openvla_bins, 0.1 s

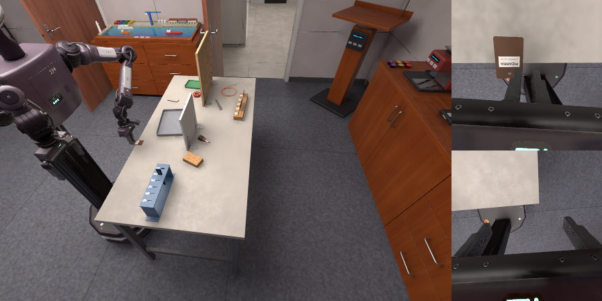R -580 51 808, 3 66 75, -13 74 -65, 110. L -602 -59 1382, 4 76 64, -17 64 -75, 14. Base. Camera 1006, -4 -67 -75

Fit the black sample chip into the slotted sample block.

128 128 128 128 128 128 255 125 134 121 114 131 130 33 128 128 128
